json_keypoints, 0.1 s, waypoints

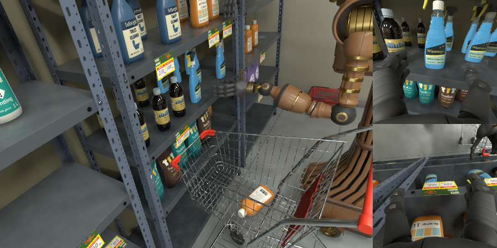R 663 39 1307, 0 0 -100, 0 100 0, 126, tips 0 -75 145, 23 74 147, 0 74 147, -23 74 147. L 633 328 1003, 99 17 0, 17 -99 -2, 112, tips 0 66 145, 23 -64 147, 0 -63 147, -23 -64 147. Camera 72 1415 1547, 51 -68 -52, -84 -53 -13
{"right": {"points": [663.3, 39.0, 1427.2, 663.4, -34.1, 1307.2, 663.1, 112.0, 1307.1], "thumb": [0.0, -75.3, 145.1], "index": [23.0, 73.6, 146.7], "middle": [0.0, 73.6, 146.7], "ring": [-23.0, 73.6, 146.7]}, "left": {"points": [515.2, 307.8, 1002.9, 644.7, 263.2, 1001.7, 622.3, 393.2, 1004.7], "thumb": [0.0, 66.3, 144.7], "index": [23.0, -63.7, 146.6], "middle": [0.0, -63.3, 146.7], "ring": [-23.0, -63.8, 146.7]}}

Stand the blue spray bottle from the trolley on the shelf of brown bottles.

{"right": {"points": [664.9, 40.1, 1425.8, 664.9, -33.0, 1305.8, 664.9, 113.1, 1305.9]}, "left": {"points": [512.5, 307.7, 1001.7, 642.1, 263.8, 1000.3, 619.1, 393.5, 1002.9], "thumb": [0.0, 66.2, 144.8], "index": [23.0, -64.1, 146.6], "middle": [0.0, -63.7, 146.6], "ring": [-23.0, -64.5, 146.4]}}
